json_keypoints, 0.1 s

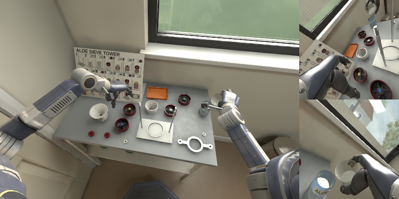R 507 -429 116, 42 -26 -87, 73 -47 49, 69, tips 15 6 125, 24 89 125, 6 90 126, -10 43 56, -22 42 51. L 536 94 153, 0 -1 -100, -64 77 0, 92, tips 15 7 124, 24 -100 125, 6 -100 125, -10 -41 66, -21 -39 59. Base. Head -5 52. Camera 109 -7 683, 62 -5 -79, -9 -100 0
{"right": {"points": [456.5, -398.1, 219.8, 475.0, -407.8, 93.6, 539.7, -449.8, 137.5], "thumb": [15.3, 5.8, 124.5], "index": [23.6, 88.9, 125.2], "middle": [6.5, 90.1, 125.5], "ring": [-10.1, 42.6, 55.6], "little": [-22.0, 42.2, 50.6]}, "left": {"points": [535.9, 95.0, 273.0, 499.5, 137.1, 152.8, 571.9, 51.0, 153.3], "thumb": [15.3, 7.1, 124.3], "index": [24.1, -100.4, 125.1], "middle": [6.4, -100.3, 125.0], "ring": [-10.3, -40.5, 66.2], "little": [-21.3, -39.4, 59.2]}, "base": [0.0, 0.0, 0.000], "head": [-0.089, 0.900]}

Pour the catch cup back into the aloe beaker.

{"right": {"points": [455.0, -416.8, 220.5, 480.5, -410.7, 97.7, 533.9, -451.0, 129.0], "thumb": [15.7, 32.8, 121.6], "index": [22.0, 76.5, 125.1], "middle": [6.4, 76.6, 123.3], "ring": [-10.5, 42.0, 55.9], "little": [-21.6, 42.2, 50.6]}, "left": {"points": [535.9, 95.2, 273.1, 499.6, 137.1, 152.8, 571.8, 51.2, 153.3], "thumb": [15.4, 7.0, 124.3], "index": [24.0, -101.0, 125.1], "middle": [6.4, -100.5, 125.0], "ring": [-10.3, -40.6, 66.4], "little": [-21.5, -39.4, 58.5]}, "base": [-0.1, 0.1, 0.000]}
